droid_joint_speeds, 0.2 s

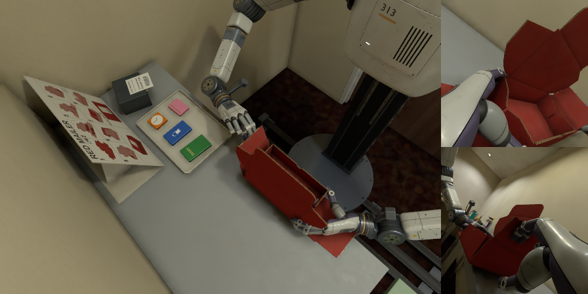R joints 5 54 -35 91 -20 58 61, 419 -184 903, 21 80 -56, 14 54 83, 69, tips 15 4 125, 23 87 125, 6 90 125, -10 40 66, -21 40 59. L joints 12 48 -58 93 16 27 106, 438 87 870, -2 -100 -8, -100 2 -4, 96, tips 15 24 116, 21 -122 114, 4 -119 118, -13 -119 114, -28 -111 98. Torso joints 765. Base. Camera 760 143 1725, -27 -39 -88, -74 67 -8

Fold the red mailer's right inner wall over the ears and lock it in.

[0.57, -0.26, -0.39, -0.26, -0.38, 0.33, 0.33, 0.32, -0.002, 0.015, 0.000, -0.003, -0.025, -0.004, 0.000, -0.011, 0.000, 0.000, 0.000, 0.000, 0.000, 0.000, 0.000, 0.00, 0.00, 0.00, 0.00, 0.00, 0.00, 0.00, 0.00, 0.000, 0.012, -0.004, 0.000, 0.000, 0.000, 0.000, 0.000, 0.000, 0.000, 0.000, 0.000, 0.000, 0.000, 0.000, 0.000, 0.000, 0.000, 0.00]
